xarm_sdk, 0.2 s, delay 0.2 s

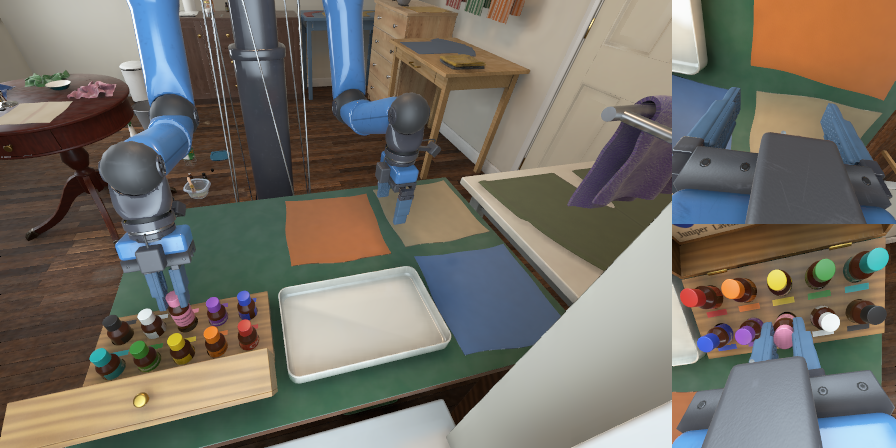R 664 -220 117, 34 -1 -94, -1 -100 0, 21. L 499 244 112, 0 0 -100, -100 0 0, 94. Base. Camera 1023 -44 569, -71 21 -67, 25 97 3
right.set_servo_cartesian([663.8, -220.0, 117.1, 179.9, -20.0, -0.7])
right.set_gripper_position(193)
left.set_servo_cartesian([498.6, 244.1, 111.5, 179.9, -0.1, -90.1])
left.set_gripper_position(850)
base.move(0.0, 0.0, 0.0)

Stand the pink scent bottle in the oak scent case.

right.set_servo_cartesian([663.1, -219.8, 113.7, 179.9, -20.1, -0.7])
right.set_gripper_position(0)
left.set_servo_cartesian([498.2, 244.1, 111.8, 179.9, -0.1, -90.1])
base.move(-0.2, -0.1, 0.0)
